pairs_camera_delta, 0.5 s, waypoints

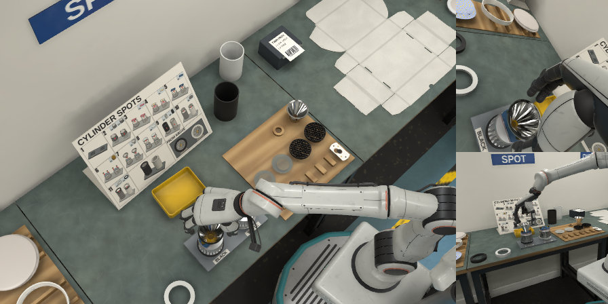R -48 223 1467, -5 43 90, -99 -15 2, 90, tips 21 11 177, 34 122 178, 9 122 178, -14 57 94, -31 56 84. Base. Camera 1566, 4 -45 -89

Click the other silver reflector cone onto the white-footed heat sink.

position x=+41 y=-71 z=+15 rotation rx=-0.2 ry=+4.0 rz=+7.4 grip=+1 thumb thumb_x=+0 thumb_y=+0 thumb_z=+0 index index_x=+0 index_y=+0 index_z=+0 middle middle_x=+0 middle_y=+0 middle_z=+0 ring ring_x=+0 ring_y=+0 ring_z=+0 little little_x=+1 little_y=+0 little_z=+0 | base forward=+0 left=+0 turn_left=+0.0
